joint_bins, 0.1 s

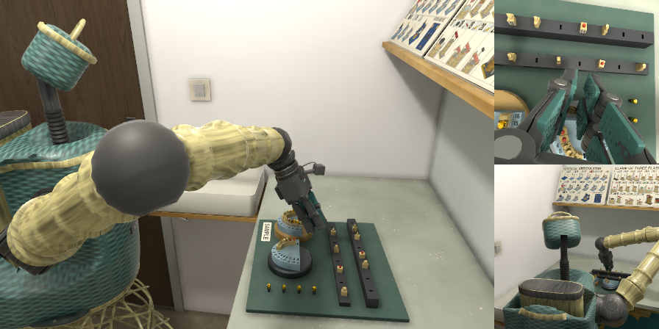R joints 131 34 59 118 -91 -73 98, 707 -100 131, 44 -15 -88, -32 -95 0, 12. Torso joints 492. Base. Camera 555 -885 646, -2 91 -40, 100 0 -4

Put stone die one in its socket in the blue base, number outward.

127 130 129 133 125 132 120 0 128 128 128 128
